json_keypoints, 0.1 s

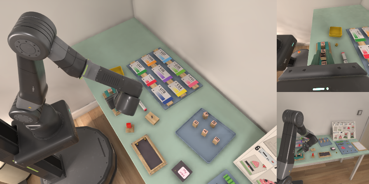R 428 -72 894, -8 78 -62, 99 11 0, 19. Base. Camera 378 -638 1651, 17 56 -81, 90 -43 -11
{"arm": {"points": [437.5, -166.0, 968.0, 408.2, -74.6, 893.5, 447.1, -70.3, 893.6]}, "base": [0.0, 0.0, 0.000]}

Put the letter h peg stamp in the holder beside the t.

{"arm": {"points": [437.4, -166.2, 955.4, 411.2, -74.4, 880.9, 444.2, -70.9, 881.0]}, "base": [0.0, 0.1, 0.000]}
